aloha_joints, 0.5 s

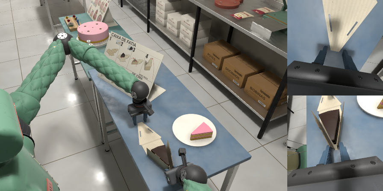R joints 109 62 -114 128 -66 40 -33, 614 -141 34, 7 68 -73, 100 -10 0, 25. L joints 109 50 -109 122 97 -81 -26, 646 187 18, 1 3 -100, -99 10 0, 46. Torso joints 495. Camera 218 -611 960, 37 66 -65, 87 -49 0
[1.896, 0.866, -1.901, 2.131, 1.685, -1.415, -0.449, 0.42, 1.905, 1.088, -1.988, 2.237, -1.148, 0.697, -0.569, 0.23, 0.495]

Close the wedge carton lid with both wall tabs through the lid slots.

[1.889, 0.860, -1.907, 2.131, 1.671, -1.417, -0.441, 0.30, 1.905, 1.088, -1.988, 2.237, -1.148, 0.696, -0.569, 0.22, 0.495]
